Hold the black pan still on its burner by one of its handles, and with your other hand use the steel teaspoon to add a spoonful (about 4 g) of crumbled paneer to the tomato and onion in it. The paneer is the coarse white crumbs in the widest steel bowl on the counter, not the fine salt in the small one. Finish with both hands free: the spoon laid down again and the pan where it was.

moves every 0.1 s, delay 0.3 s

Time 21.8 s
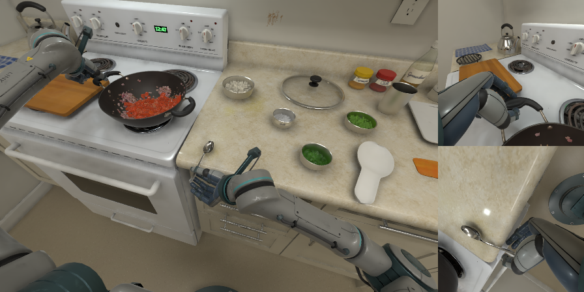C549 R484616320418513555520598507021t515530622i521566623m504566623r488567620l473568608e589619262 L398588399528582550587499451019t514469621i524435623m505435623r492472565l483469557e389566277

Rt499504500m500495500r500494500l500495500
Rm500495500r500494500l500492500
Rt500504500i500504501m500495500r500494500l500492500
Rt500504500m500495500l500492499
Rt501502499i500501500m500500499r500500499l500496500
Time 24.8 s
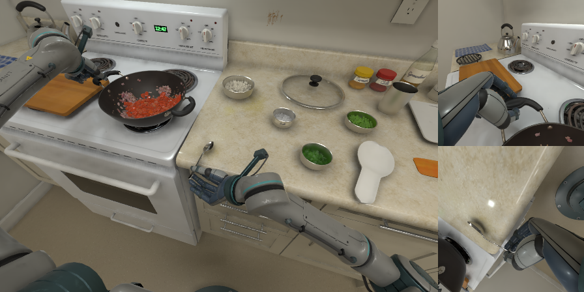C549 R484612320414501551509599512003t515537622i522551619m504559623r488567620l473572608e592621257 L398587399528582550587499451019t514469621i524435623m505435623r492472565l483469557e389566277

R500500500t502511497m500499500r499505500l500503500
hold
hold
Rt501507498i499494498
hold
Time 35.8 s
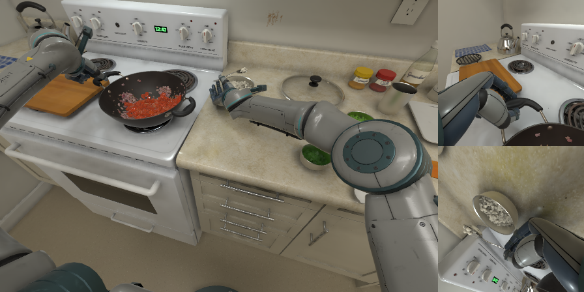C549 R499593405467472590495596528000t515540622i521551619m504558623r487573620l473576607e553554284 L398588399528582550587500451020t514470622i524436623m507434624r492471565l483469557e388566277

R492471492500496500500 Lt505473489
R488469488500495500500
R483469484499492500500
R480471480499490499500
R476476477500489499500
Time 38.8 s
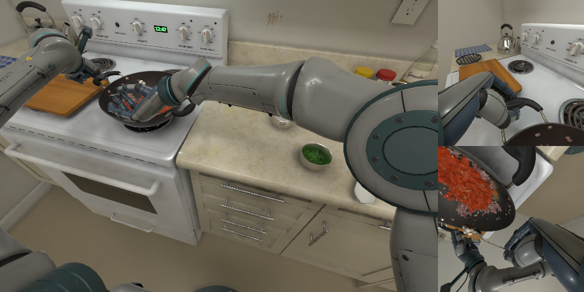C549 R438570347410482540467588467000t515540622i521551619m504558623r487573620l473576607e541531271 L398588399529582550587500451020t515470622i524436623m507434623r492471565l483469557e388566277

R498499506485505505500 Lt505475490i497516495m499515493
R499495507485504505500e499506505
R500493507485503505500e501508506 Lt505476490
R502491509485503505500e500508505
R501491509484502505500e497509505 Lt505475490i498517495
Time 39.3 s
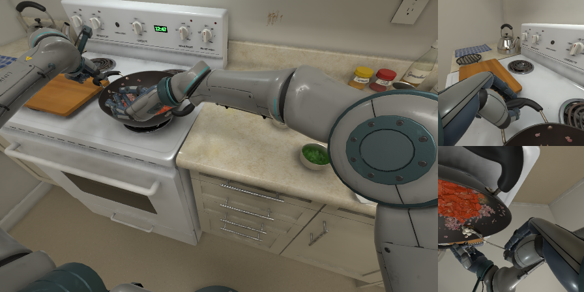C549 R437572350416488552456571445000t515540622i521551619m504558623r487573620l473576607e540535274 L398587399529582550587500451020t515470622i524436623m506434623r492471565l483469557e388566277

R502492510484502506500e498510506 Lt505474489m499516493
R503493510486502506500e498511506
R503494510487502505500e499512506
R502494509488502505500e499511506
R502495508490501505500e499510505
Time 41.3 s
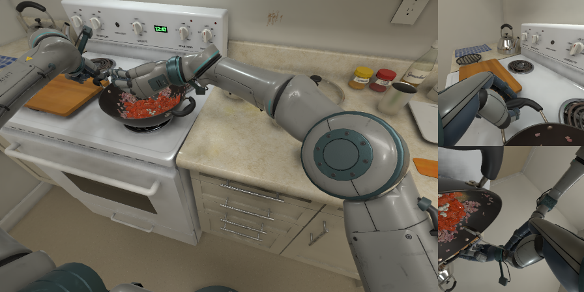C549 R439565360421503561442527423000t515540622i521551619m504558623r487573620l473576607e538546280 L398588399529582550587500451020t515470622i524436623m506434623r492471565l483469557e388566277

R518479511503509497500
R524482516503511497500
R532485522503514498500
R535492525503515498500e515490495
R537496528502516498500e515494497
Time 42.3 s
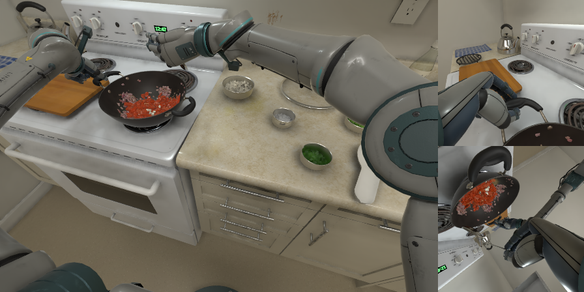C549 R466552379452501588419538455000t515540622i521551619m504558623r487573620l473576607e547533274 L398588399529582550587500451020t515470622i524436623m506434623r492471565l483469557e388566277

R535516527500516501500
R533519526500515501500
R529520523500513501500
R525522520500512501500
R518522514499509501500
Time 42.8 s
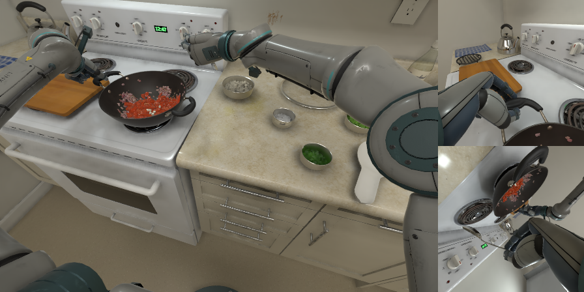C549 R486559395479501598409538481000t515540622i521551619m504558623r487573620l473576607e551535275 L398588399529582550587500451020t515470622i524436623m506434623r492471565l483469557e388566277

R513521510499506501500
R508518506500504500500
R504514503
R501508501500501500500
hold
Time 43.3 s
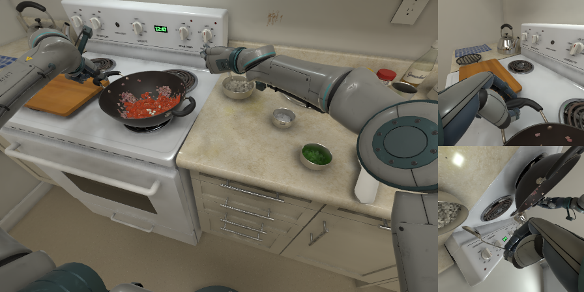C549 R498571404497501600407536497000t515540622i521551619m504558623r487573620l473576607e554543280 L398588399529582550587500451020t515470622i524436623m506434623r492471565l483469557e388566277

hold
R500500500
R500500501500501500500
R499500503500504500500
R497501505500507501500
R496502507500509501500
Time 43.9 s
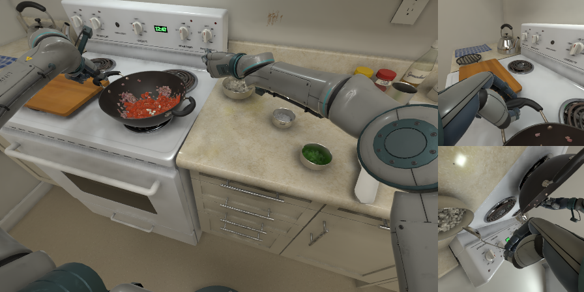C549 R499573405498501600407536498000t515540622i521551619m504558623r487573620l473576607e556545281 L398588399529582550587500451020t515470622i524436623m506434623r492471565l483469557e388566277

R495502508500511501500
R494504509500513502500
R495506510500514502500e477511504
R498509509500512502500
R498510506500509503500
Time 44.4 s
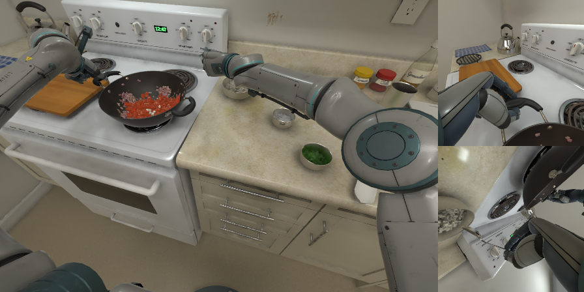C549 R498574408512502599407535511000t515540622i521551619m504558623r487573620l473576607e551548282 L398588399528582550587500451020t515470622i524436623m506434623r492471565l483469557e388566277

R501514504500505503500
R502515502
R502516501500500498500
R501517500500500495500
R500515499500499491500
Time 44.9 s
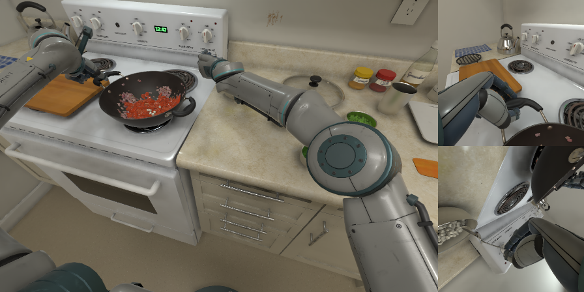C549 R497580411531503595409530528000t515540622i521551619m504558623r487573620l473576607e544555285 L398588399529582550587500451020t515470622i524436623m506434623r492471565l483469557e388566277

R500513499500498488500
R500510499500498487500e496502500
R500510498499497486500e500502500
R502510497499496487500e503500500
R502509496499495488500e505498500
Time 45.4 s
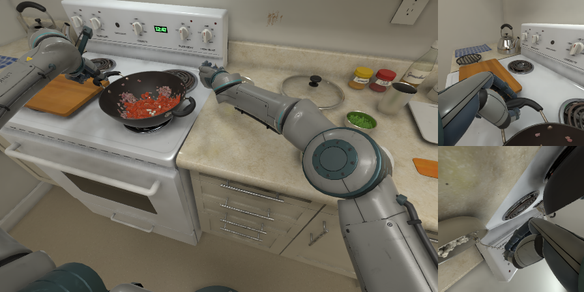C549 R498588411530499596413541527000t514540622i521551619m504559623r487573620l473576607e543558285 L398588399528582550587500451020t515470622i524436623m506434623r492471565l483469557e388566277

R503509496499494488500e507498500
R504508497499493488500e508498500
R505508496499493489500e509498501
R504508496499493489500e508498500
R504508496498492489500e508498500
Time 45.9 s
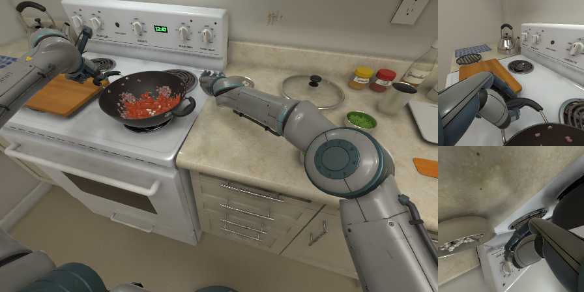C549 R498593410521494598424562520000t514540622i521551619m504559623r487573620l473576607e545558285 L398588399529582550587500451020t515470622i524436623m506434623r492471565l483469557e388566277

R504507497498492489500
R504505497499493489500
R503505497499493488500
R501503497501495487500
R500501498502497487500
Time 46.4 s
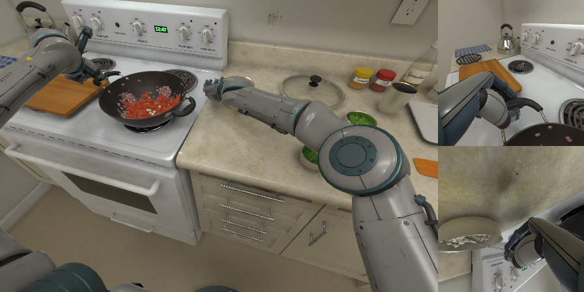C549 R500597408505493600437577508000t514540622i521551619m504559623r487573620l473576607e550557286 L398588399529582550587500451020t515470622i524436623m506434623r492471565l483469557e388566277

R497499499503498487500
R498500500504500487500
R498500500505501487500
R497501500505501487500e490500498
R497501500505501487500e494505501
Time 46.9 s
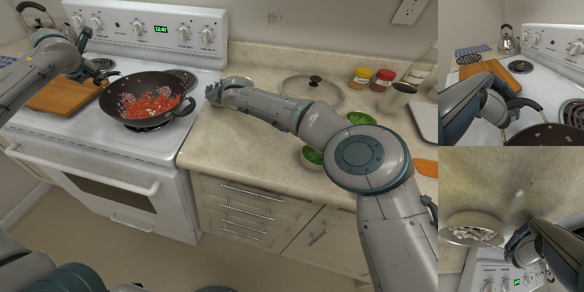C549 R499598407495491599457590506000t514540622i521551619m504558623r487573620l473576607e550557285 L398588399529582550587500451020t515470622i524436623m506434623r492471565l483469557e388566277

R499501500505500488500
R499500500506500487500e495502500
R499499500506500488500e498505501
R499499500506500489500
R500498500506500490500e500504501
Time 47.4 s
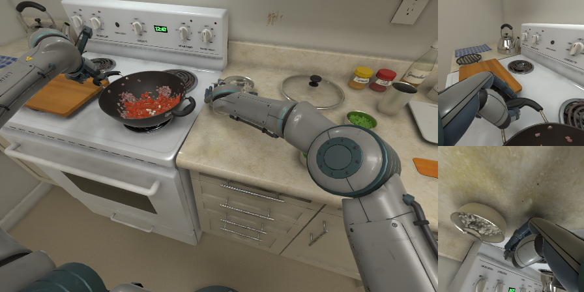C549 R498598406492483598480597515000t514540622i521551619m504558623r487573620l473576607e545556285 L398588399528582550587500451020t515470622i524436623m506434623r492471565l483469557e388566277

R500497500505500492500
R501498501504500495500e502504501
R500499500503500497500
R500500500
hold
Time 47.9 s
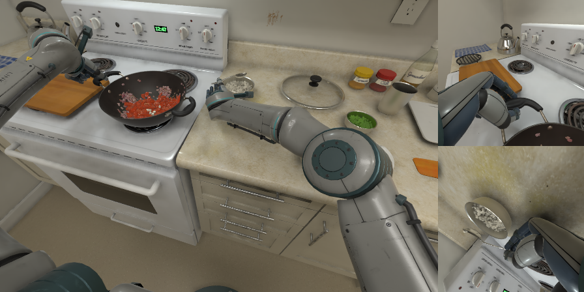C549 R498597406488474596499596526000t514540622i521551619m504558623r487573620l473576607e544558285 L398588399529582550587500451020t515470622i524436623m506434623r492471565l483469557e388566277

hold
hold
hold
hold
hold
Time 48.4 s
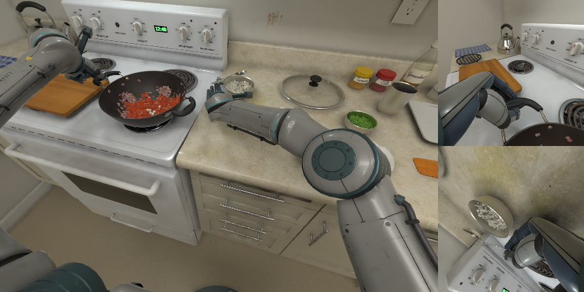C549 R498596406487472595502596529000t514540622i521551619m504558623r487573620l473576607e544559286 L398588399529582550587500451020t515470622i524436623m506434623r492471565l483469557e388566277

R498498501499500504500
R496495502497500509500
R495493503496501512500
R494492503496501514500
R493491503496501516500
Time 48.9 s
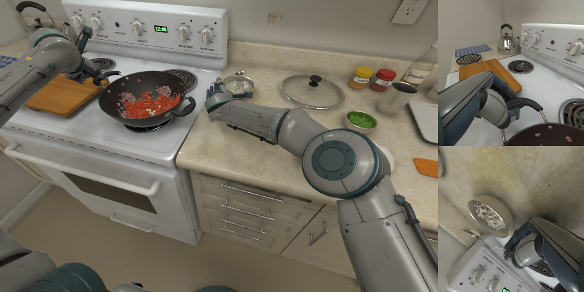C549 R497596406488472595499596528000t514540622i521551619m504558623r487573620l473576607e544559286 L398587399528582550587500451020t515470622i524436623m506434623r492471565l483469557e388566277

R494490503496502516500
R494490502496502516500
R494490502496502516500e502505502
R495490503496502517500
R498491503496502517500
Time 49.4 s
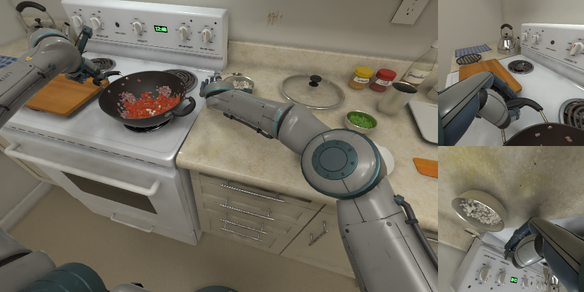C549 R495591408498478597473594521000t514540622i521551619m504558623r487573620l473576607e544559286 L398588399528582550587500451020t515470622i524436623m506434623r492471565l483469557e388566277

R498490503497503516500
R498491503498503516500
R499492503498503517500 Li497518494m500515493
R501492503498504517500
R501493504498504516500
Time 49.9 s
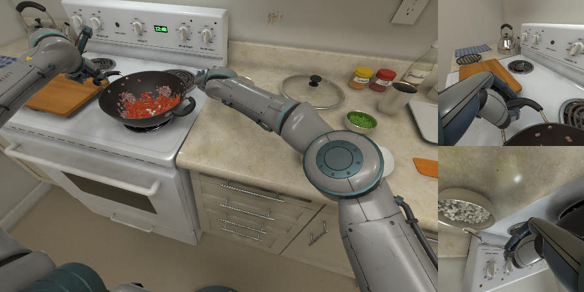C549 R493586409508486599446583516000t514540622i521551619m504558623r487573620l473576607e544561286 L398587399528582550587500451020t515470622i524436623m506434623r492471565l483469557e388566277

R500493504498505516500
R501494504499505516500
R501496504500505517500 Lt505472488i496518494m499516493
R503501504500505517500
R504507504499504515500
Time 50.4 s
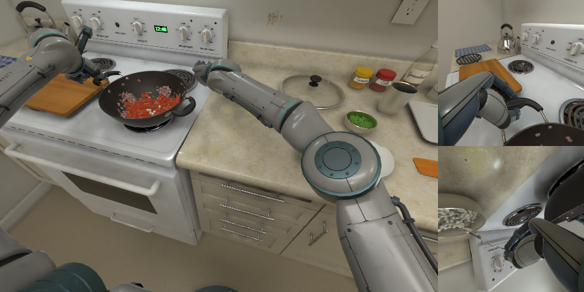C549 R493582411519495598424562518000t514540622i521551619m504558623r487573620l473576607e543562286 L398588399528582550587500451020t515470622i525436623m507434623r492471565l483469557e388566277

R503512502e503508502
R502514500500500499500
R501514499501499493500
R500513499501498490500
R499512498500497488500
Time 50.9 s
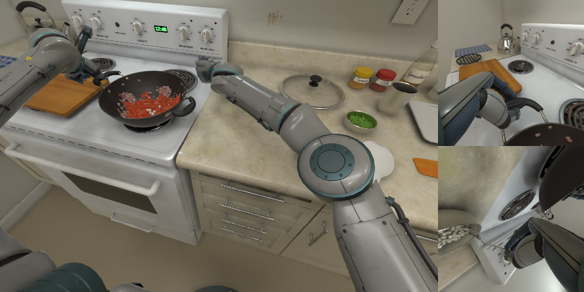C549 R495584413527503596412540523000t514540622i521551619m504558623r487573620l473576607e543563286 L398587399529582550587500451020t515470622i524436623m508434623r492471565l483469557e388566277

R500510497499496487500
R501509497500495488500
R503509497500495489500
R506509496500494489500
R508508496500493489500
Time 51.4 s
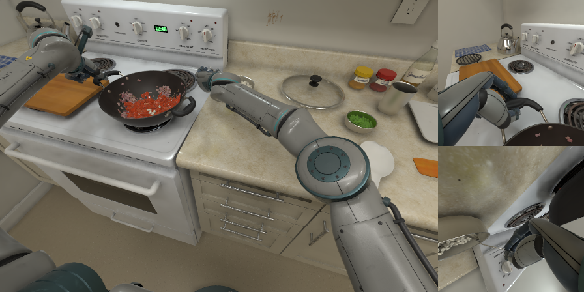C549 R495591412522497598420556520000t514540622i521551619m504558623r487573620l473576607e543564287 L398587399529582550587500451020t515470622i524436623m508434623r492471565l483469557e388566277

R510508497500493490500
R511508497500493490500
R510507497500493490500
R509506498500493490500
R507504499500495489500
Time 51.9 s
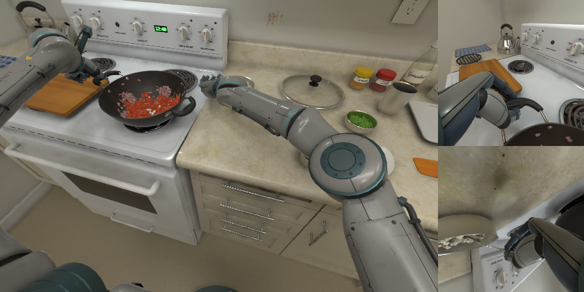C549 R497595410509493599431572511000t514540622i521551619m504559623r487573620l473576607e549563287 L398587399529582550587500451020t515470622i524436623m508434623r492471565l483469557e388566277

R503502500501497488500
R500500500502498487500
R498500499502499487500
R497500499502500488500
R497499499502500488500e492499500
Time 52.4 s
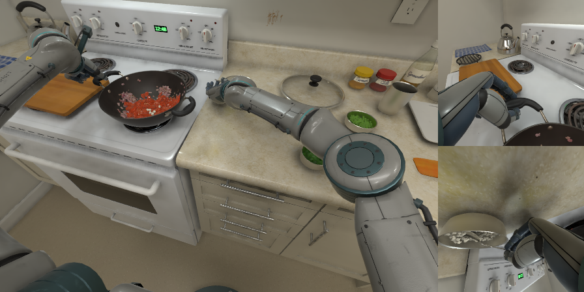C549 R501598409497492600447585506000t514540622i521551619m504559623r487573620l473576607e553563287 L398587399529582550587500451020t515470622i524436623m508434623r492471565l483469557e388566277

R498499500503500488500
R498501500504501488500
R498500500506501488500
R497499499506500488500
R498498500506500489500 Lt506473488i497517495m498516493
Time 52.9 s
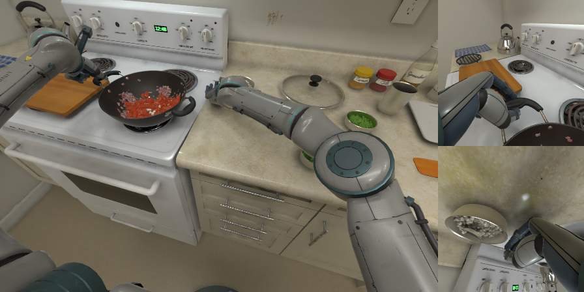C549 R499598409493488599468594509000t514540622i521551619m504558623r487573620l473576607e549562287 L398587399529582550587500451020t515470622i524436623m508434623r492471565l483469557e388566277

R499498500506500490500
R499498500506500490500
R499497500506500491500e499503501
R500496500505500493500
R501497500504500495500e502503502
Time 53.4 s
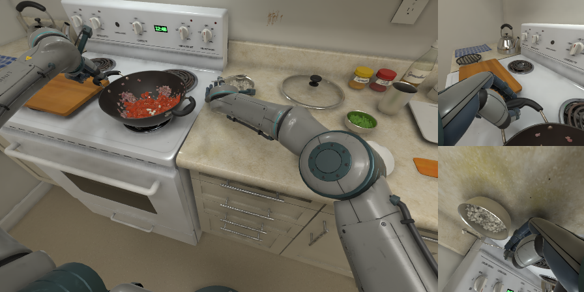C549 R498597409490478597489597521000t514540622i521551619m504558623r487573620l473576607e543560286 L398587399529582550587500451020t515470622i524436623m507434623r492471565l483469557e388566277

Lt505474489
hold
hold
hold
Lt505475490i498517495m499516493
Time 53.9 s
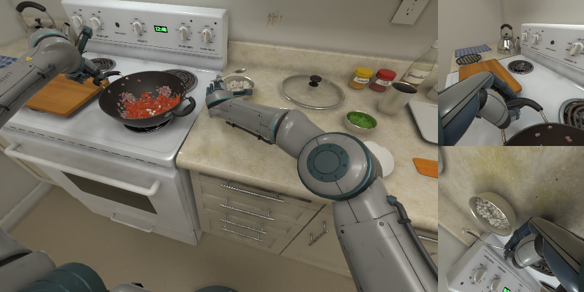C549 R498595409487472595501596529000t514540622i521551619m504558623r487573620l473576607e543561286 L398588399529582550587500451020t515470622i523435623m507434623r492471565l483469557e388566277

hold
hold
hold
hold
R499499500499498502500
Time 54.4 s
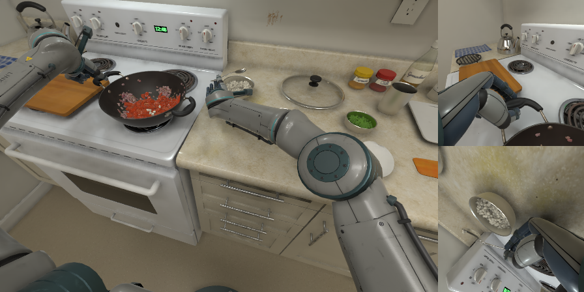C549 R498595409487472595501596529000t514540622i521551619m504558623r487573620l473576607e543561286 L398588399528582550587500451020t515470622i524436623m507434623r492471565l483469557e388566277

R499497499498496505500
R498496498498495507500
R498495498497494509500 Lt505476490i497515495m498515493
R497494498496494511500
R497493498496493513500
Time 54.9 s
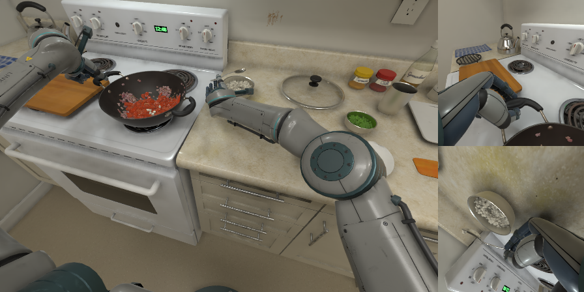C549 R497595408485473595496596527000t514540622i521551619m504558623r487573620l473576607e545560286 L398588399529582550587500451020t515470622i525436623m507434623r492471565l483469557e388566277

R497494498495493513500 Lt505473489i497517495m500516493
R498493498495494513500e510496499 Lt506470486i497519494m500517492
R497493498496495513500e511500500 Lt506469486m500518492
R497493498495496514500e512503501
R496493498495497514500e512506501 Lt505470486
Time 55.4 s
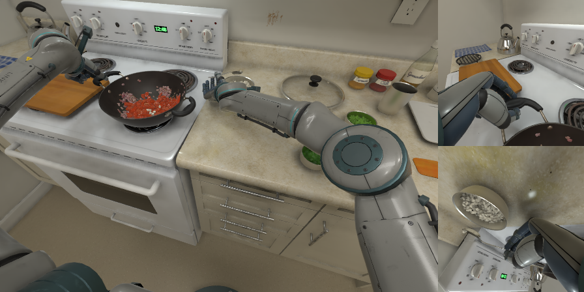C549 R495592407480475595475595519000t514540622i521551619m504558623r487573620l473576607e550556285 L398588399529582550587500451020t515470622i524436623m505435623r492471565l483469557e388566277

R497493499495498513500
R498493500494499514500 Lt505472487i496518494m499517492
R499493500494500514500
R499493500494501513500
R499493500494501513500
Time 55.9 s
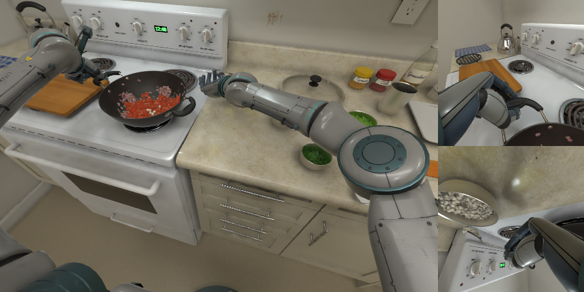C549 R493587406479480596448585507000t514540622i521551619m504558623r487573620l473576607e557559286 L398588399529582550587500451019t516470622i525436623m506435623r492471565l483469557e388566277

R501494501494501514500
R502494502494501514500
R501495502494501513500
R501495502495501514500
R503496503495502514500
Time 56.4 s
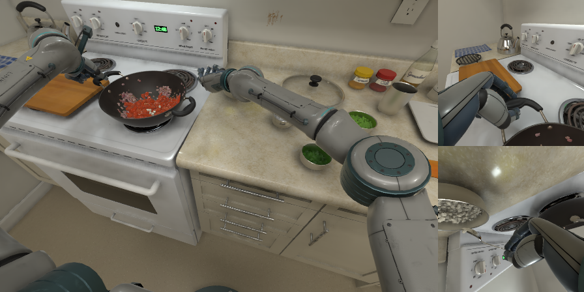C549 R494584406485487598427569498000t514540622i521551619m504558623r487573620l473576607e561565287 L398587399529582550587500451019t515469621i524436623m505435623r492471565l483469557e388566277

R504498503494502514500
R505502503494502513500
R506507503496502512500
R504513503499502506500
R503519502502502499500
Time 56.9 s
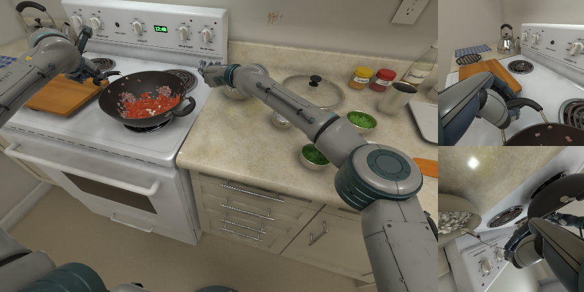C549 R495582408490496599412547494000t514540622i521551619m504558623r487573620l473576607e562570287 L398587399529582550587500451019t515469621i524436623m505435623r492471565l483469557e388566277

R502517501505501492500
R503515500506500488500
R504512501506499486500 Lt504472488
R505511501506498486500
R504511501506497486500
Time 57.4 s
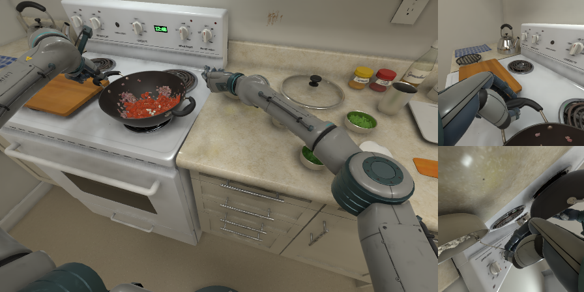C549 R497589409494495600409542497000t514540622i521551619m504559623r487573620l473576607e563575287 L398587399529582550587500451019t515469621i524436623m505435623r492471565l483469557e388566277

R505511501505497487500
R504509501504497488500
R504506501503498490500
R503505501502498492500 Lt504473489m501516493
R502503501501498494500
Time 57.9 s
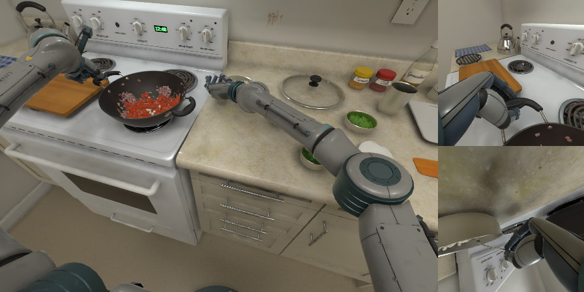C549 R499595409487486598423564499000t514540622i521551619m504559623r487573620l473576607e563575287 L398587399529582550587500451019t515469621i524436623m505435623r492471565l483469557e388566277

R501501500500499497500
hold
Li497517495
hold
Lt504473489m498515494
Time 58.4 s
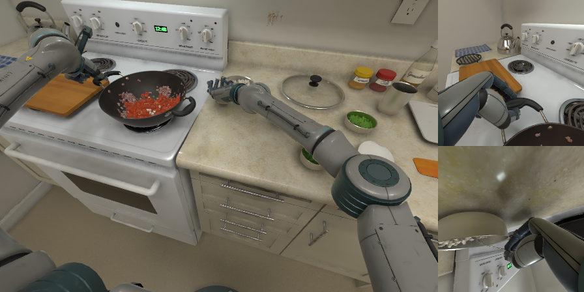C549 R501597410482485597433574499000t514540622i521551619m504559623r487573620l473576607e563576287 L398587399528582550587500451020t515470622i524436623m507435623r492471565l483469557e388566277

hold
Lt504474489i498516495
hold
Lt504475490
hold
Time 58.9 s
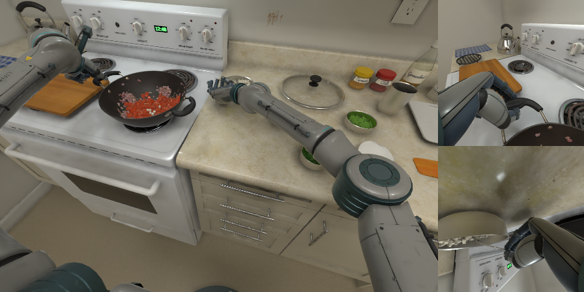C549 R501597410482485597433574499000t514540622i521551619m504559623r487573620l473576607e563576287 L398587399529582550587500451020t515470622i524436623m506434623r492471565l483469557e388566277

hold
hold
Lt504474489i497516495
hold
hold
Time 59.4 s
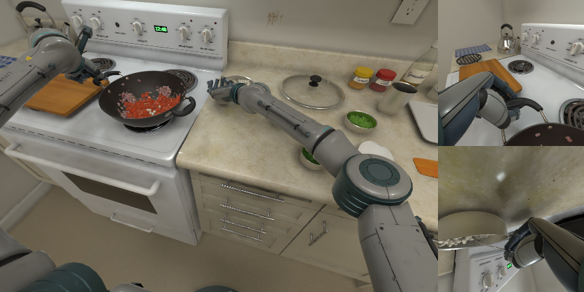C549 R501597410482485597433574499000t514540622i521551619m504559623r487573620l473576607e563576287 L398587399528582550587500451019t515470622i525436623m506435623r492471565l483469557e388566277

hold
hold
hold
hold
hold
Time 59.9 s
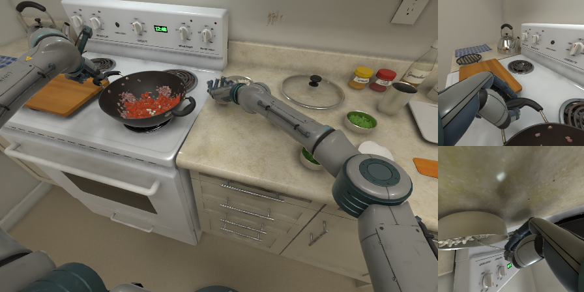C549 R501597410482485597433574499000t514540622i521551619m504559623r487573620l473576607e563576287 L398587399528582550587500451019t515470622i525436623m506435623r492471565l483469557e388566277

hold
hold
hold
hold
hold
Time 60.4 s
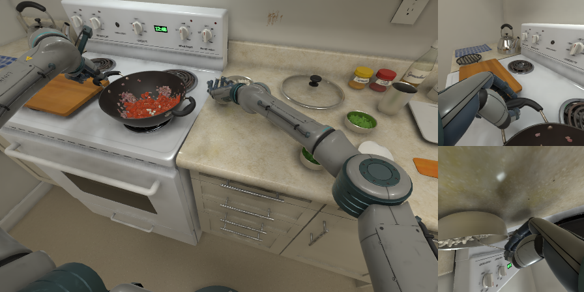C549 R501597410482485597433574499000t514540622i521551619m504559623r487573620l473576607e563576287 L398587399528582550587500451019t515470622i525436623m506435623r492471565l483469557e388566277

hold
hold
hold
hold
hold
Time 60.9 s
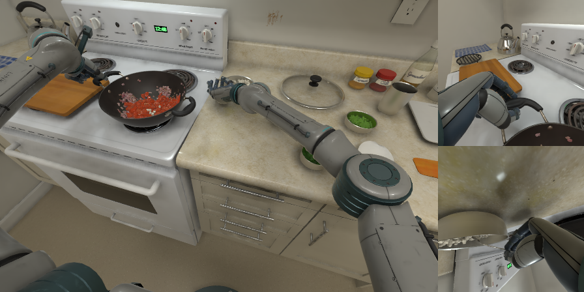C549 R501597410482485597433574499000t514540622i521551619m504559623r487573620l473576607e563576287 L398587399528582550587500451019t515470622i525436623m506435623r492471565l483469557e388566277

hold
hold
hold
hold
hold
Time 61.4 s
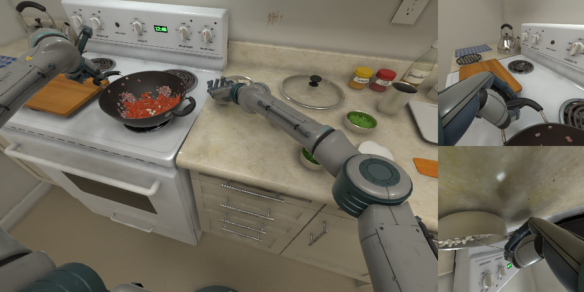C549 R501597410482485597433574499000t514540622i521551619m504559623r487573620l473576607e563576287 L398587399528582550587500451019t515470622i525436623m506435623r492471565l483469557e388566277

hold
hold
R500501500500499498500
R501501500501499496500
R501502500501499495500
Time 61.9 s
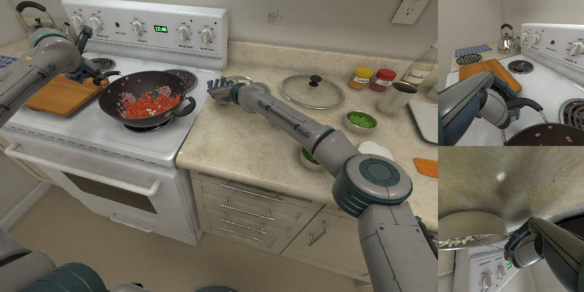C549 R501597410482485597433574499000t514540622i521551619m504559623r487573620l473576607e563576287 L398587399528582550587500451019t515470622i525436623m506435623r492471565l483469557e388566277

R500501500501499495500
R500501500501499494500
R499501500501499492500
R499501499502499491500 Li496517495m500516493
R498500499503499491500
